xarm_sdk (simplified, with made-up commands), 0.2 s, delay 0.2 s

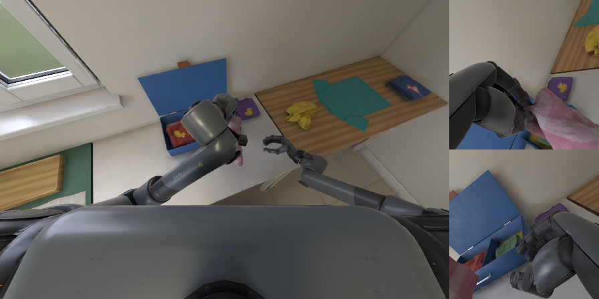R 457 -201 150, 8 95 -30, 100 -8 0, 27, tips 17 25 123, 25 69 125, 6 68 125, -14 68 121. L 439 -10 372, 26 1 -97, -90 35 -24, 0, tips 18 -44 122, 24 -58 123, 6 -52 126, -13 -51 121. Base. Head 0 63. Camera 113 -1 779, 45 0 -89, 0 -100 0
right.set_servo_cartesian([456.7, -201.2, 149.8, 179.9, -72.4, 85.3])
right.set_gripper_position(235)
right.move_thumb(16.7, 25.4, 123.3)
right.move_index(25.5, 68.5, 124.9)
right.move_middle(5.6, 68.4, 124.6)
right.move_ring(-14.5, 68.3, 120.6)
left.set_servo_cartesian([438.9, -9.6, 372.3, -166.1, 5.7, -109.9])
left.set_gripper_position(0)
left.move_thumb(17.7, -43.6, 121.5)
left.move_index(24.5, -57.6, 123.1)
left.move_middle(5.6, -52.4, 126.0)
left.move_ring(-12.9, -50.7, 121.3)
base.move(0.0, 0.0, 0.0)
head.move(-0.1, 63.0)

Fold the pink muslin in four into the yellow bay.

right.set_servo_cartesian([455.2, -192.8, 150.9, 180.0, -72.9, 88.5])
right.set_gripper_position(262)
right.move_thumb(16.7, 23.6, 123.3)
right.move_index(25.5, 69.4, 124.9)
right.move_middle(5.6, 70.2, 124.5)
right.move_ring(-14.5, 70.0, 120.6)
left.set_servo_cartesian([442.5, -5.9, 371.9, -167.7, 6.7, -118.9])
left.move_thumb(20.6, -67.5, 109.4)
left.move_index(23.5, -46.1, 118.9)
left.move_middle(5.6, -40.5, 119.3)
left.move_ring(-13.0, -50.7, 121.3)
